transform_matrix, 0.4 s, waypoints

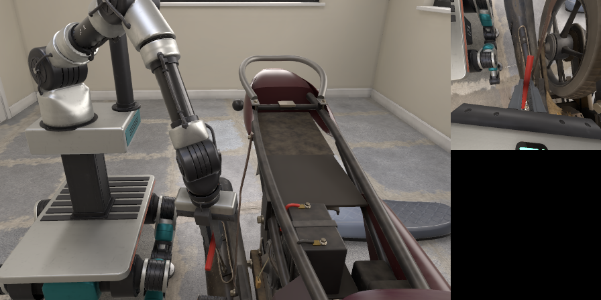R 314 414 577, -27 10 -96, 24 97 3, 14. Camera 988 416 1145, -90 3 -43, 4 100 0
matrix: -0.931 0.245 -0.269 0.314 0.225 0.969 0.102 0.414 0.286 0.035 -0.958 0.577; gripper: 0.014

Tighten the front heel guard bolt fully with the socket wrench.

matrix: -0.226 0.934 -0.276 0.292 0.959 0.264 0.107 0.423 0.173 -0.240 -0.955 0.583; gripper: 0.000
